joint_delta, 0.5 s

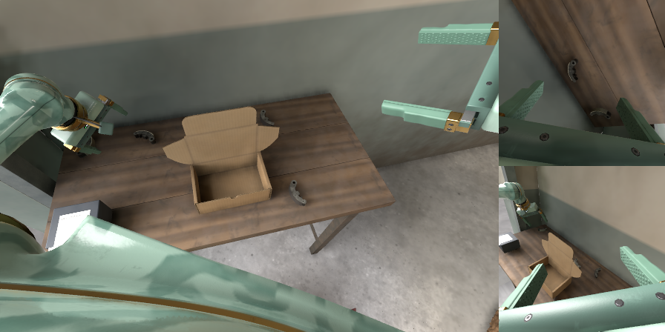R joints 45 49 -31 124 -105 60 -54, 434 -93 478, 34 88 -33, 90 -21 38, 110. L joints -23 54 22 118 71 -88 113, 362 500 212, 44 13 -89, -88 27 -40, 110. Torso joints 500. Base. Head 19 57. Camera 91 24 683, 51 17 -84, 32 -95 0

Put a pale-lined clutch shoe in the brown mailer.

R497503503503502499500500 L496499503504499499502500 B535540473
